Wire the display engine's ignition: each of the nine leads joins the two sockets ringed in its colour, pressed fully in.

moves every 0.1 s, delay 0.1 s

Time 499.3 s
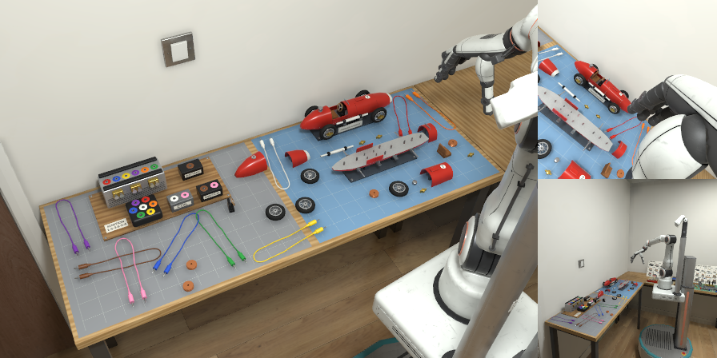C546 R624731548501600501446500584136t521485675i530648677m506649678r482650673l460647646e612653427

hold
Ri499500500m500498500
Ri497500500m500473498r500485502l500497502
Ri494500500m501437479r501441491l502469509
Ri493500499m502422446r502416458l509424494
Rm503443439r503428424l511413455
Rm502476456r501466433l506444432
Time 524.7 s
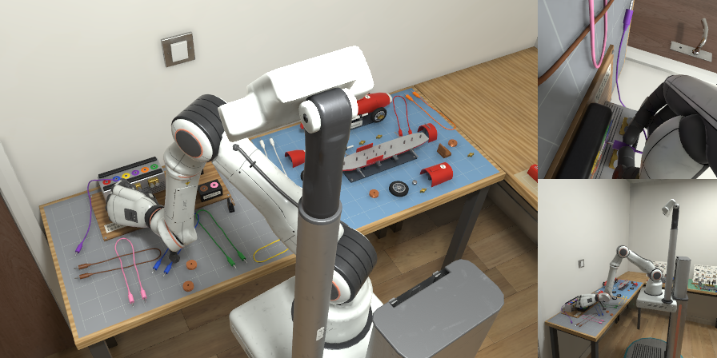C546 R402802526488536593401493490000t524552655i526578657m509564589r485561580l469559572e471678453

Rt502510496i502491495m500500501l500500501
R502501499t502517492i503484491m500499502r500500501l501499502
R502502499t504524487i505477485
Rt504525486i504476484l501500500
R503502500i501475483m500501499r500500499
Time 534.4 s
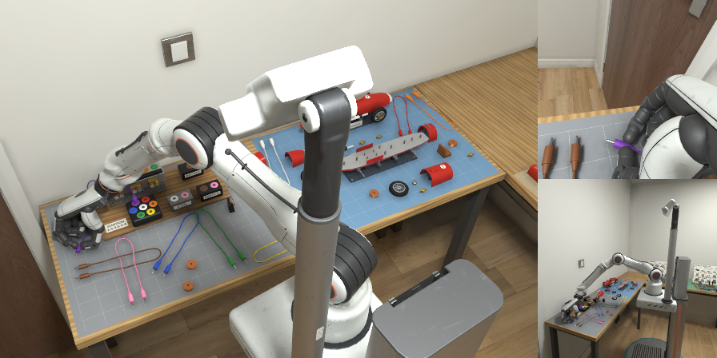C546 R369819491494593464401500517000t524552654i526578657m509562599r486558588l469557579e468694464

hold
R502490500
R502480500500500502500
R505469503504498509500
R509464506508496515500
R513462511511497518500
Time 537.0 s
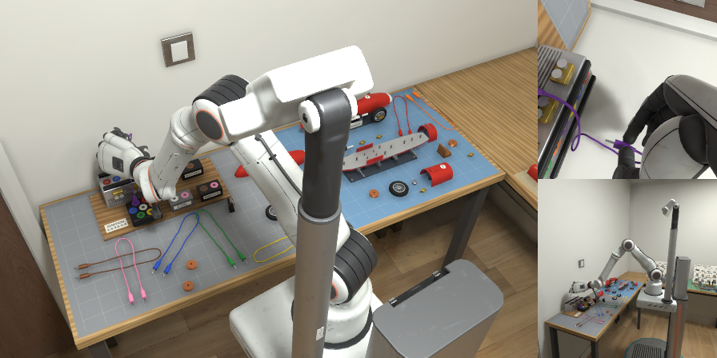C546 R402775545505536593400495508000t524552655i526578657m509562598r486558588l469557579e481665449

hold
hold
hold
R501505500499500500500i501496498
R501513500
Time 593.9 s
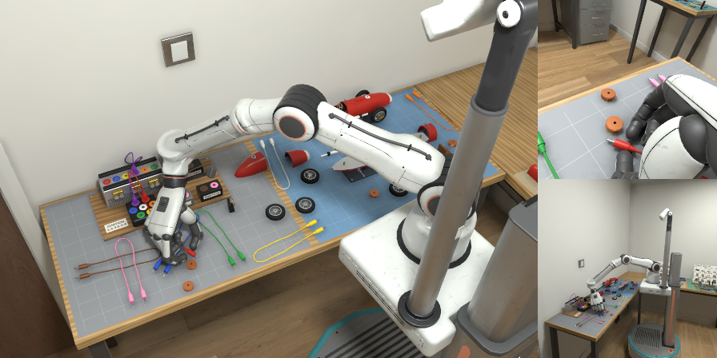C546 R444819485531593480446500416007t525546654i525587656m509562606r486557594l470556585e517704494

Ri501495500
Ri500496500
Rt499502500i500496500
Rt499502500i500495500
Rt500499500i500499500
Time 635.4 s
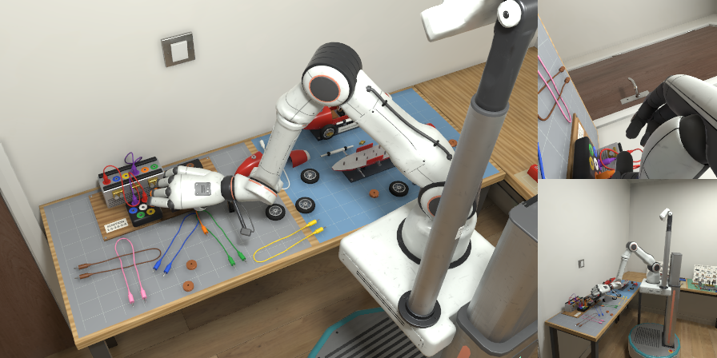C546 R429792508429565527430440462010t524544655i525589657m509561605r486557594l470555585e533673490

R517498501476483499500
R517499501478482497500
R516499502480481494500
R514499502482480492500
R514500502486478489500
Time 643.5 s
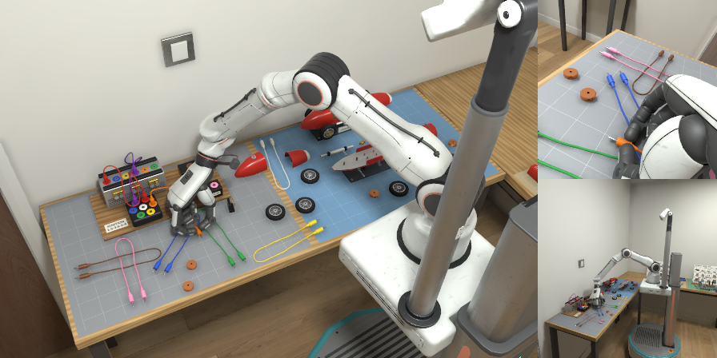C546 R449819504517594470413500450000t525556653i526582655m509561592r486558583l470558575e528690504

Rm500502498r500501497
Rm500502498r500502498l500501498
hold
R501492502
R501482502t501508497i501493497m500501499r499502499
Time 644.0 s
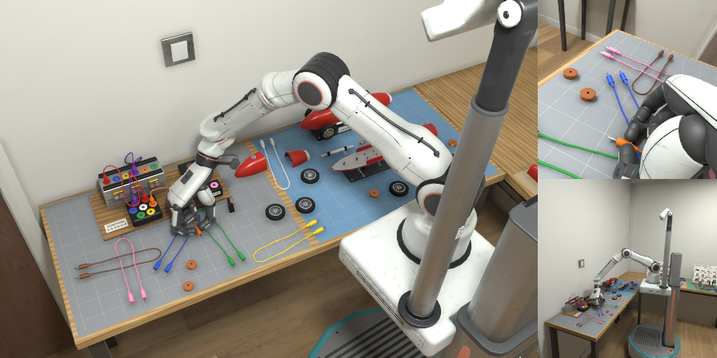C546 R449818505518594469413500451000t525556653i526582655m509563590r486559580l469560572e528690504

R499469503501497507500
R498460504505490517500
R495458508508488522500t501506497i501494497
R491464513509489522500t501507497i501493497
R485468518510489523500t501508496i501492496
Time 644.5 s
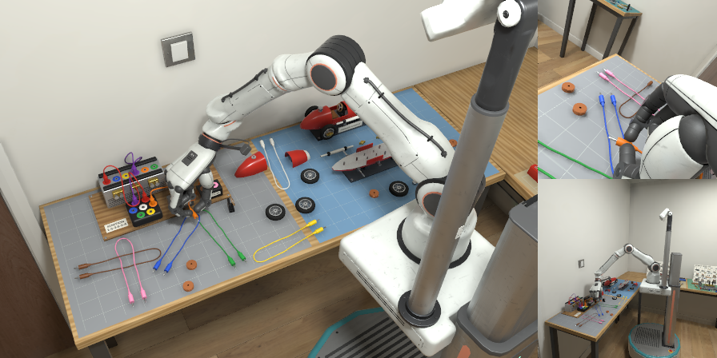C546 R445799509493598481424482437000t524556654i526582656m509564589r486561579l469560572e536676501

R482471520511489523500
R481474522513490522500t501509496
R480477523514491522500
R478480525515491522500
R477483527515492522500
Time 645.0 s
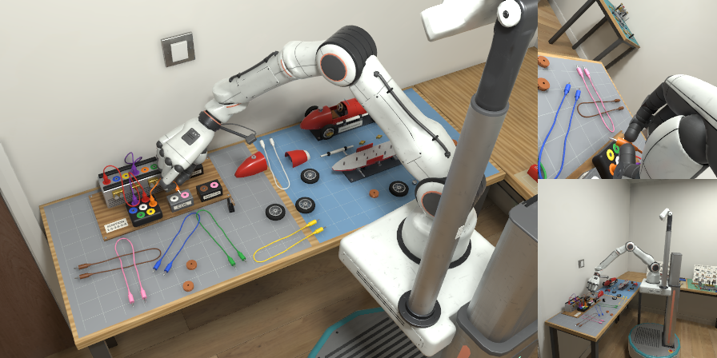C546 R431785523454589500448473419000t524556654i526582656m509564589r486561579l469560572e540673503

R476485527516493521500
R476487526517494521500
R475488527519494521500
R476491527519495520500
R477493525520495520500
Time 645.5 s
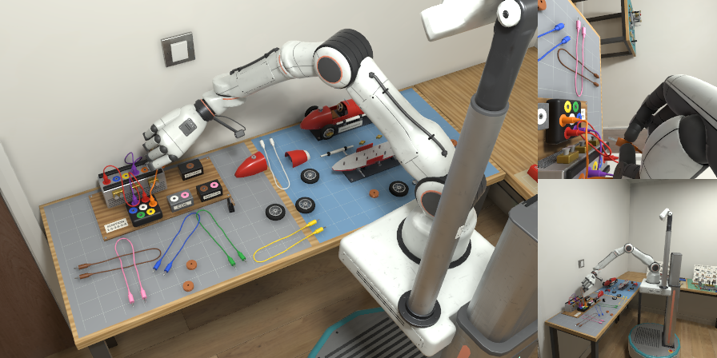C546 R414777540421558518469488406000t524556654i526582656m509564589r486561579l469560572e538679507

R479496523521496519500
R485499517518497516500
R492501510513498512500
R497501504508499506500
R500500501503500502500t501506497i501494498
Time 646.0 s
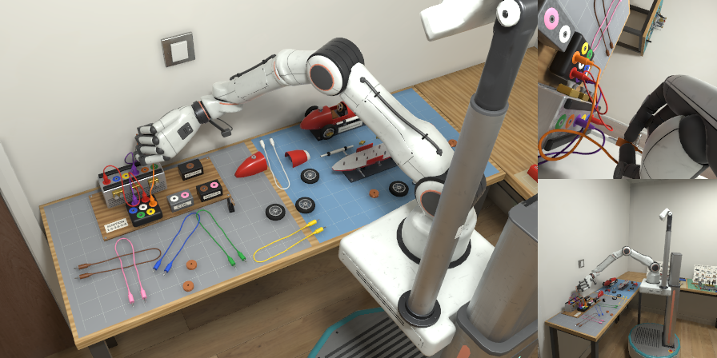C546 R406776547409534526475506403000t524556654i526582656m509564589r486561579l469560572e535686510

Rt501503498i501497499
R502499499
Rl500499500
hold
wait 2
R502505500498500501500
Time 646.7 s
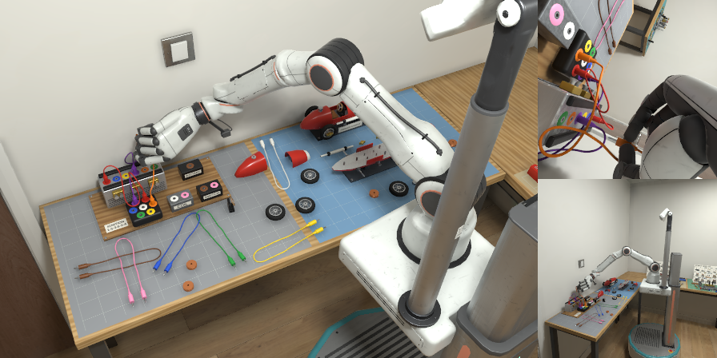C546 R407776547409534526475506403000t525556654i526582656m509564589r486561579l469559572e535685510

R502513500496500501500
R502523500495500502500t500504498i500496498
R502529500495500502500
R503526500496500501500
R502516500499500501500
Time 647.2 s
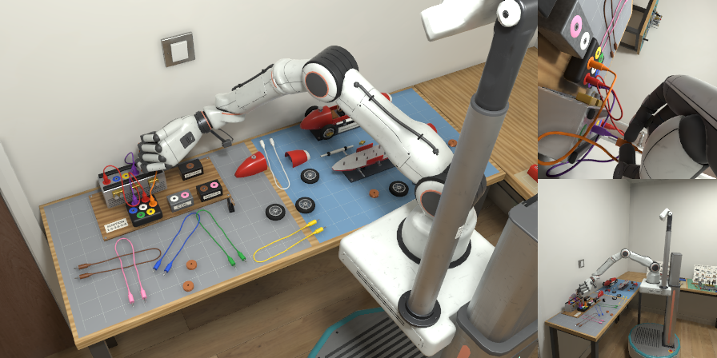C546 R407787547409534523475498403000t524556654i526582656m509564589r486561579l469559572e532696514

R502509499t501505498i501495498
R501506499t501504498i501496498
R501504500
R502504500
hold
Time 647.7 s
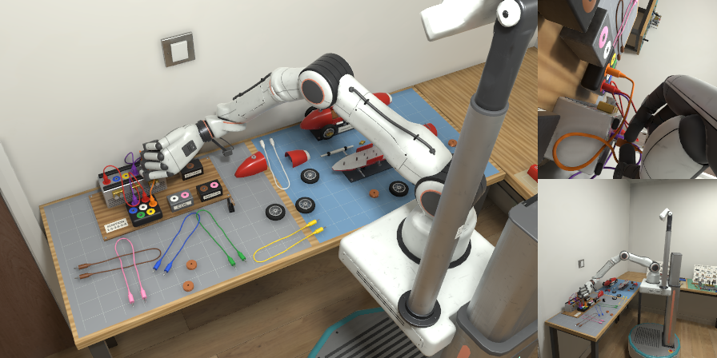C546 R407792547409534523475498403000t524556654i526582656m509564589r486561579l469559572e531699514

Rt501505498
Rt501506498i501495498
Rt501507497i501494497
Rt502510495i502491495m500500501r500500501l501500501
R501500500t503517491i503484491m500500502
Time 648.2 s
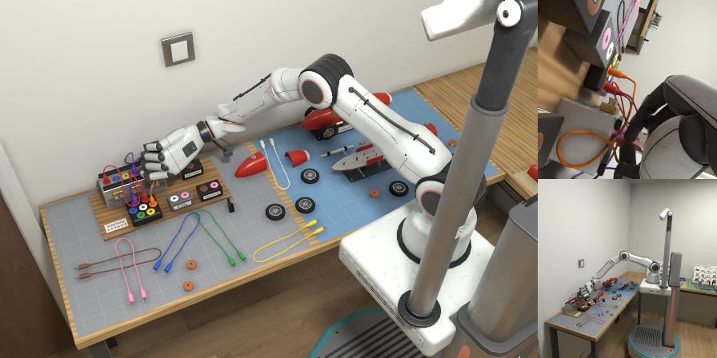C546 R407792547409534523475498403000t524556654i526582656m509564589r486561579l469559572e531699514

R501501500t504523487i504478487
R501502499t504523486m501500500
R501502499t504523486i504477486m500500499r500501499
Rl500500499
hold
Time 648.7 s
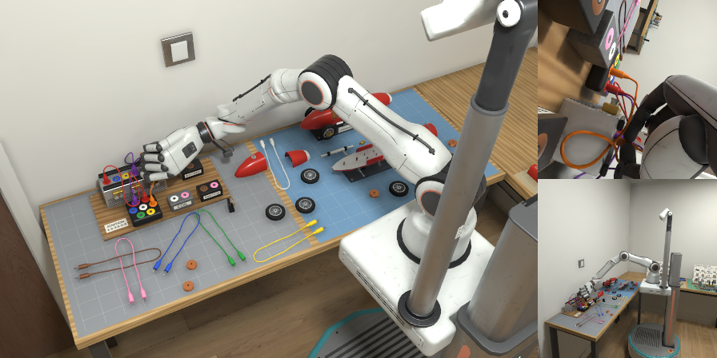C546 R407793547409534523475498403000t524557654i526581656m509564590r486561580l469559573e531699515

R501500499
hold
hold
hold
hold
R501502500498500501500
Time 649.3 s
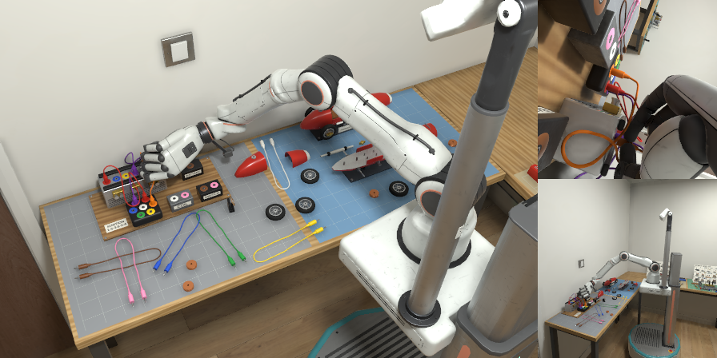C546 R407793547409534523475498403000t524557654i526582657m509564590r486561580l468559572e531699515

R501503501497500501500
R502505501
R502507500498500501500
R502509500497500501500
R502510500
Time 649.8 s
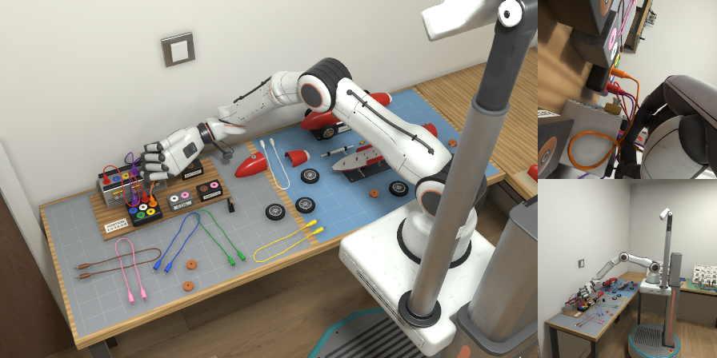C546 R407795547408533521475493403000t523557654i526582656m509564590r486561579l468559572e531703516

R502508500499500500500
R502510500
R502510500499501500500
R502510500
R502510500
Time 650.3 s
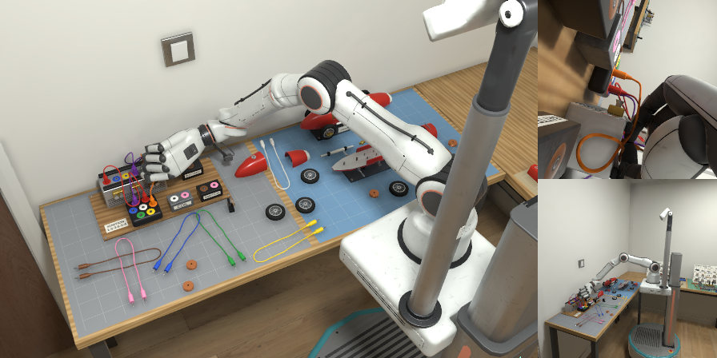C546 R407795547408533521475492404000t522557654i526582657m509564590r486561579l468559572e531704516

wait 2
R502505500t506520488i505479487m500500501r500500501l501500501
R501500500t504507495i502489494m500498506r499500504l501500504
R501499500t503493500i500502498m500498512r500497507l501497509
Rt502488501i499507500m500499512r500496511l501497510
Rt502486502i499508501m500500508
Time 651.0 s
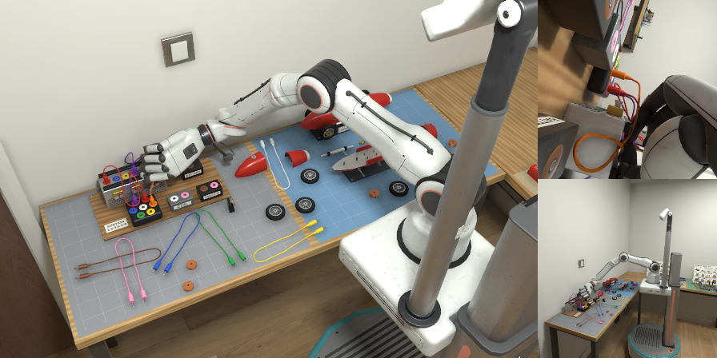C546 R407795547408534521475492404000t523552653i525586656m509562602r486558589l469556582e531703516

R502499501t502486503i499507502r500499507l501499504
Rt502489503i499504501m500500503r500500503
R501500502499500500500t503490502i500501500
Ri500498500
Rt503492503
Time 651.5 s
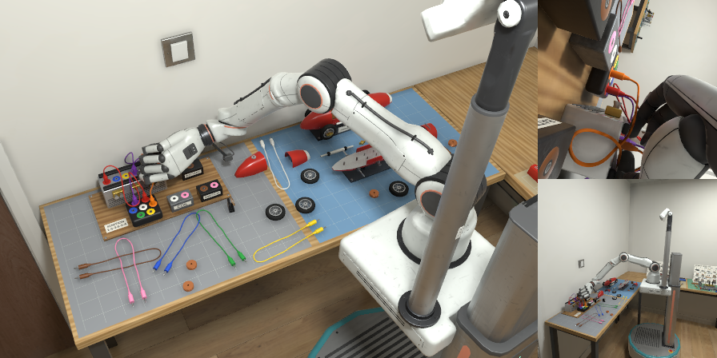C546 R407795547408534521475492404010t523545653i525590657m509562605r486557593l470555584e531703516

hold
Rt503493504
R502499503
R504492502t503493504
R509484501t503493504
R524478497499501499500t502497502
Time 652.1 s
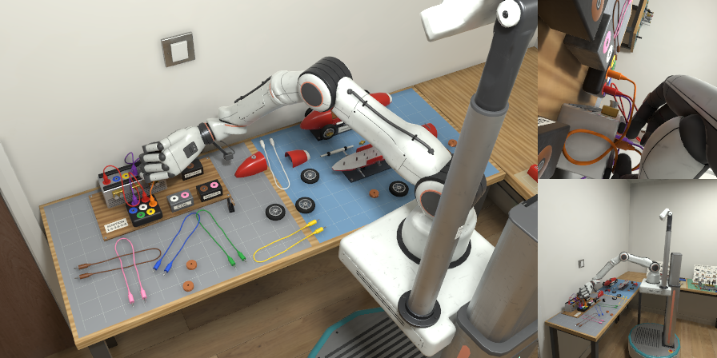C546 R408792547408534521474491404015t526539657i525589657m509562605r486557593l470555584e532699515

R540477492498502496500t500502500
R548482494495505491500t498506498
R550491500493508487500
R551498503492510486500t498504498
R551502504493510486500t499502499
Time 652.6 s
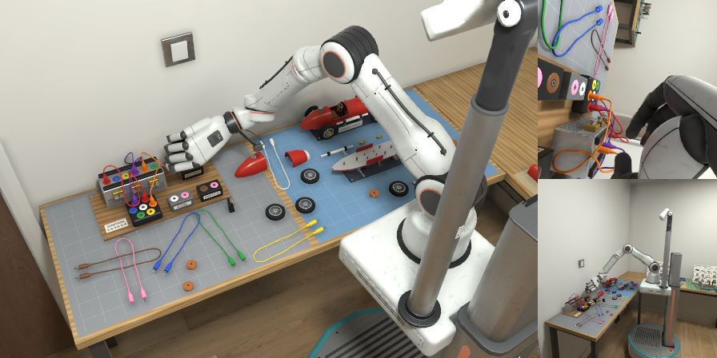C546 R434786546419551528461488409011t525543655i525589657m509562605r486557593l470555584e545676511

R551504504493510487500
R551505505493510488500
R550507505494511488500
R550508506494511488500
R550509506494511488500
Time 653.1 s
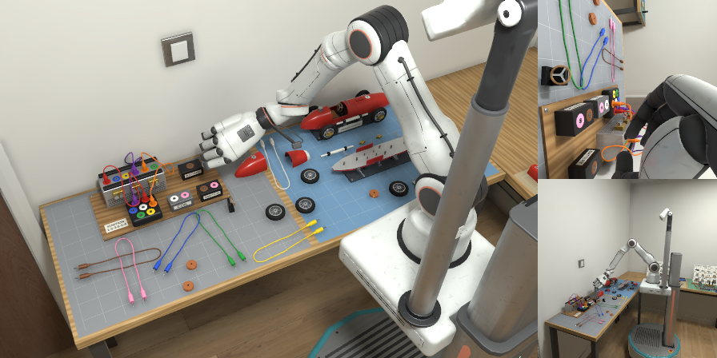C546 R462791550438571535441488420009t524545655i525589657m509562605r486557593l470555584e557664508

R549510506494512488500
R550513506494513488500
R549514506494512489500
R548517506494512489500
R543519506495512488500
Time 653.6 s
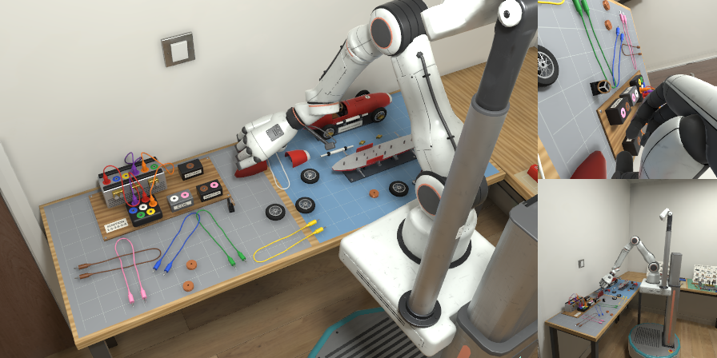C546 R490799554462585537423493436009t524545655i525589657m509562605r486557593l470555584e567658507

R532519505496510489500
R520517503497507491500
R510511501498504494500
hold
hold
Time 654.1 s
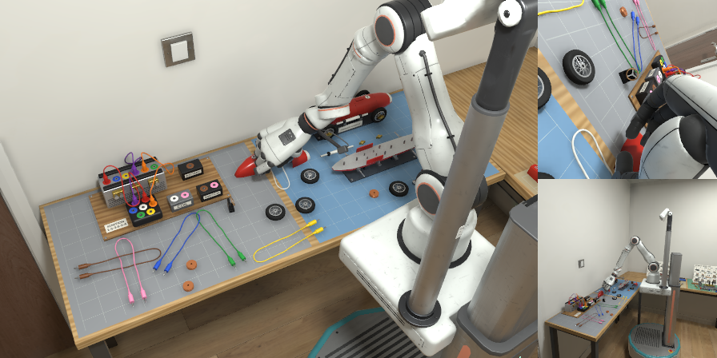C546 R500807555477590536416500446009t524545655i525589657m509562605r486557593l470555584e567659508

hold
hold
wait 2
R500499499
hold
hold
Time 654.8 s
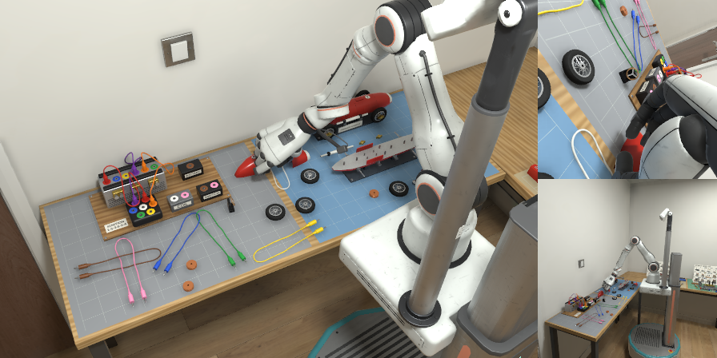C546 R500807555477590536416500446009t524545655i525589657m509562605r486557593l470555584e567658508

hold
R502509501
R503518501
R503522501
R502520500
R501515499
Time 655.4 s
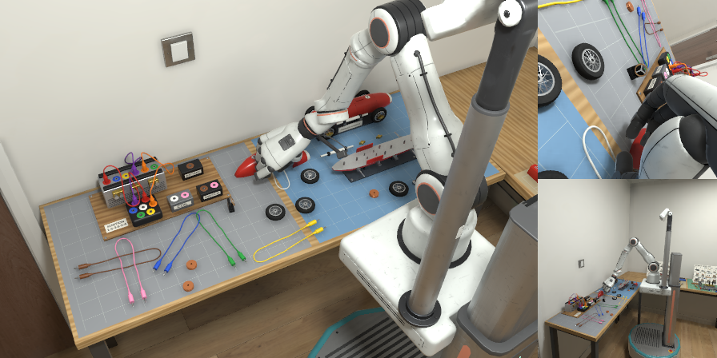C546 R501815556477591536416500446009t524545655i525589657m509562605r486557593l470555584e565664514

R501509499
R501503500
hold
hold
Rt500504500i501495500
hold
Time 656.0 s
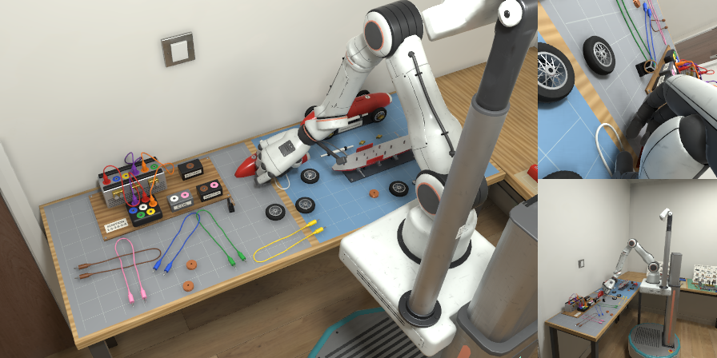C546 R501818556477590536416500446009t524545655i525589657m509562605r486557593l470555584e564666515

Rt500504500
Rt500503500i500495500
Rt500503500i500495500
Rt500503500
Rt500503499i501495500
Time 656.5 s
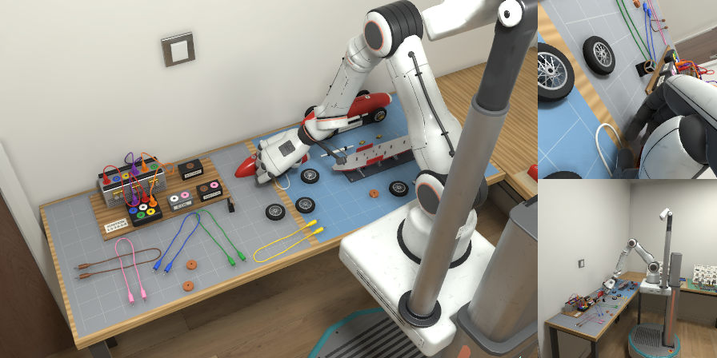C546 R501818556477590536416500446001t524550655i525583656m509562605r486557593l470555584e564666515

Rt500504499i501495500
Rt500504500
Ri500495500
Rt500503500
Rt500504500i500496500
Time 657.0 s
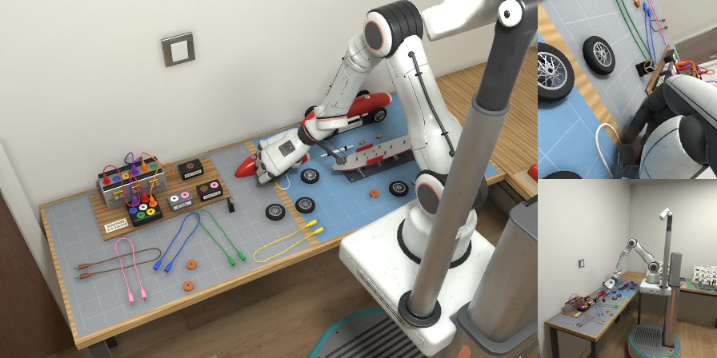C546 R501818556477590536416500446000t524555655i526577656m509562605r486557593l470555584e564666515

Rt500504500
Rt500501499i500499499
Rt501503498i501495498m500500497r500500497l500501498
Rt501506496i501492496m500499495r500500496l501501496
Rt501508496i501491496r500500496
Rm500500495r500500496l501501496
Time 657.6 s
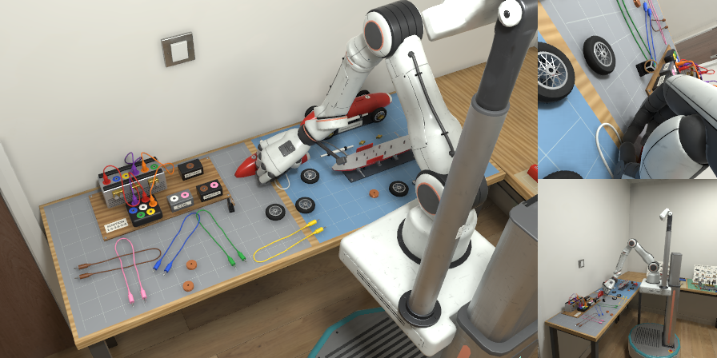C546 R501818556477590536416500446000t524558654i527574655m509561601r486557590l470556581e564666515

Rt501506497i501494497m500500495r500500496l501501497
Rt501507497i501493497r500501496l501501497
R501498500m500500496r500501496l500501497
R501495500m500500496r500501496l500501497
R501491501m500500496r499501496l500501497
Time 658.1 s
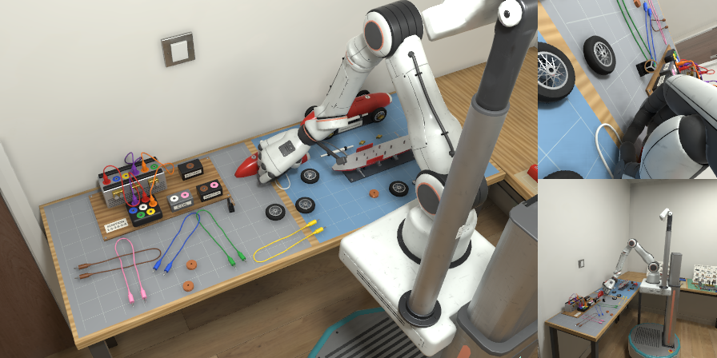C546 R501818556477590536416500446000t524558654i527574656m510561595r486558584l470558576e564665515

R501487501t501505498i501496498m500501496r499501496l500501497
R501484501t500503499i500497499r499501497
R500484502m500502498r500502498
R500491501
Rt501505498i501496498
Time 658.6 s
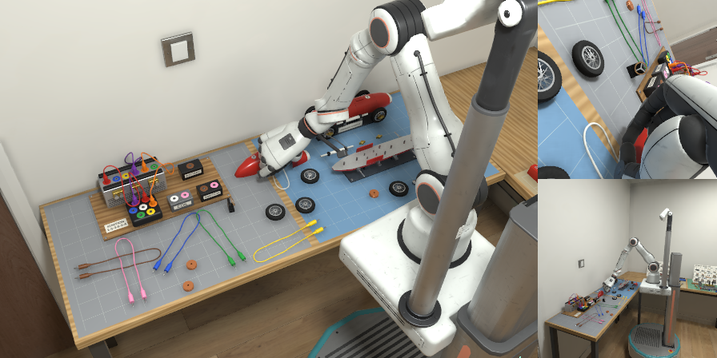C546 R501811557477590536416500446000t524558655i527574656m510563590r486560580l469559573e566661511

R501499499t501506497i501495497r499501500
Rt501507497i501494497m500501499
Rt501508496i501493496r500501499
R501500499r500501499
R502500495498499499500t501504497i501497497m500499502r500500502l501499501
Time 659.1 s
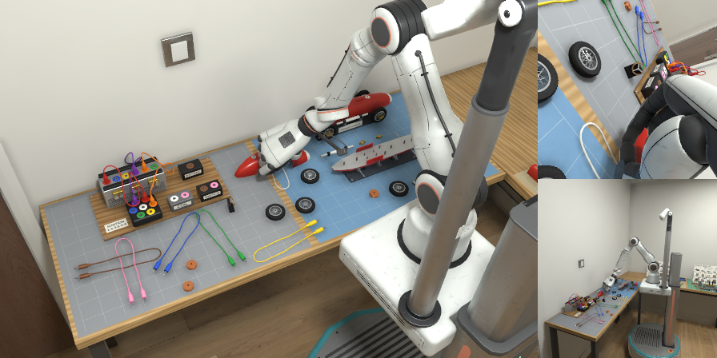C546 R501811557477590536416500446000t524558654i527574656m510564589r486561580l469559573e566661511

R503500491496498497500t501494499i500506499m499498509r500498506l500499502
R503500490492495495500t500486502i498514501m499499510r500497512l501496508
R503501491488493493500t500486502i498514501m499499512l501497510
R503502493486493491500t499491501
R502502494486493490500t500497499m500499505r500500503l500501504
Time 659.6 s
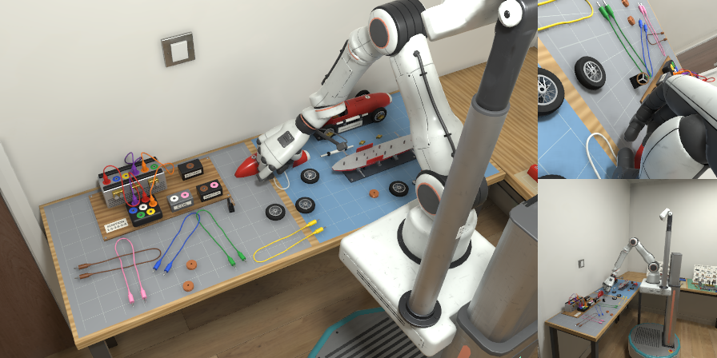C546 R502812552483596521421499439008t524546655i525588656m509562601r486558591l470555582e564664513

R502503495486493490500m500500503r500499502l500500502
R501505495486493490500
R502509495489494492500
R502512495493497495500l501500500
R502511496497499498500
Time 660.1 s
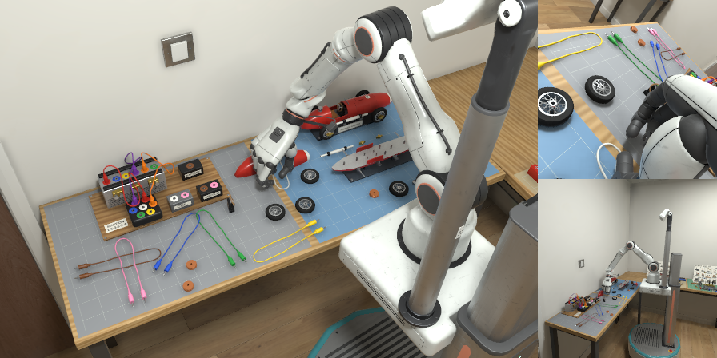C546 R504816548499600497429497430010t524544654i525590656m509562605r486557594l469555585e558674521

R501508497
R501504499
R501501499
hold
hold
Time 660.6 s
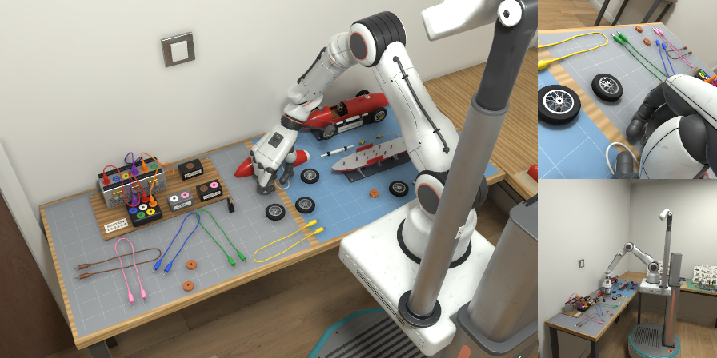C546 R504819547500600496429497430010t524544654i525590656m509562605r486557594l470555585e558676522

R501500500
hold
R501500500
Rt500502499i500499499
Rt501505498i501495498m500500496r500501496l500501497
Rt501509497i501492497r500500496l501500496
Rt501507498m500500495r500500496l501501496
R501500499t499496502i499503502m500500503r500500503l500500502
Rt499493503m500500503r500500503
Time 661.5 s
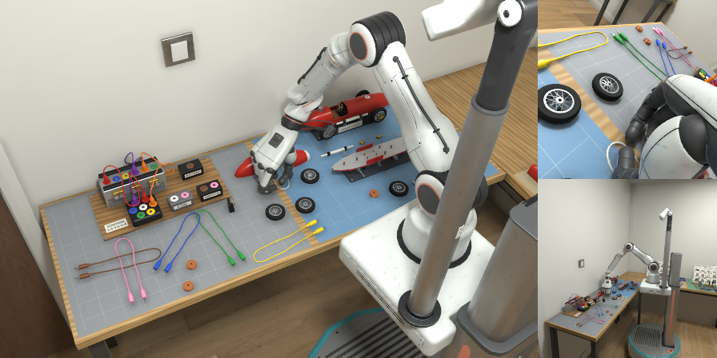C546 R504820547500600496429497430000t525552652i526583654m509561600r486557590l470556581e558676522

hold
Rt500496502m500501502r500500502
Rr500500501
Rt500497501
Rt500503501i500499501
Rt500505501i500496501
hold
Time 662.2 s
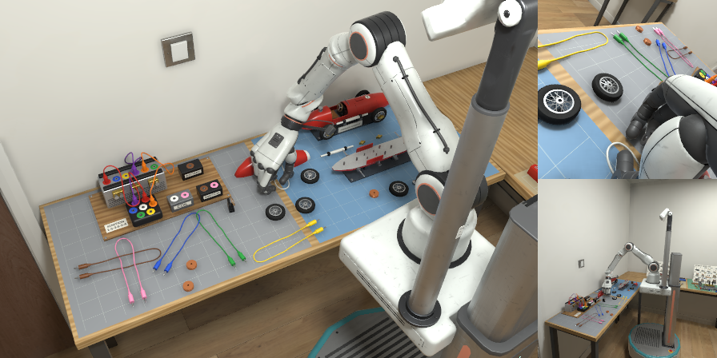C546 R504819547500600496429497430006t524548655i525587657m509562605r486557594l470556584e558676522

Ri501495500
R501502500t500503500i501495500
Ri501495500
Ri500495500
Rt500503500i500495500
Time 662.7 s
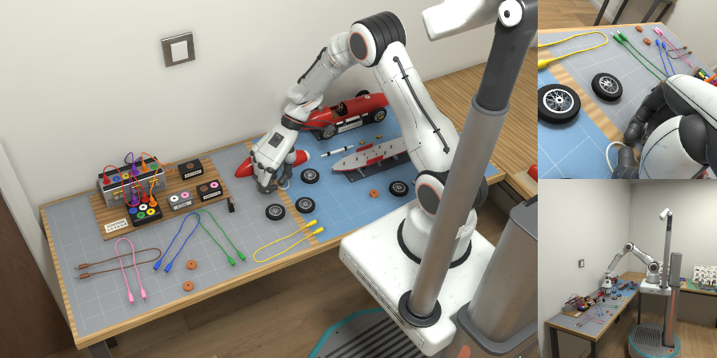C546 R504819547500600496429497430000t525552655i526581656m509562605r486557594l470556584e558676522

Ri500496500
Rt499503500i500496500
Rt499504500i500496500
Rt500504500
Rt500504500
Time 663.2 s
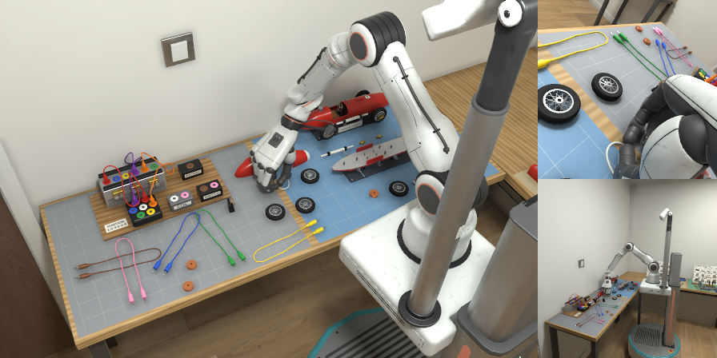C546 R504819547500600496429497430000t524556654i526576656m509562605r486557594l470556584e558676522

Rt501500500i500499500
Rt501503498i501496498m500500498r500501498l501500498
Rt501506496i501493496m500499495r500500496l501500496
Rt501508496i501492496r500500496
Rm500500495r500500496l501501496
Rm500500495r500500496l501501496
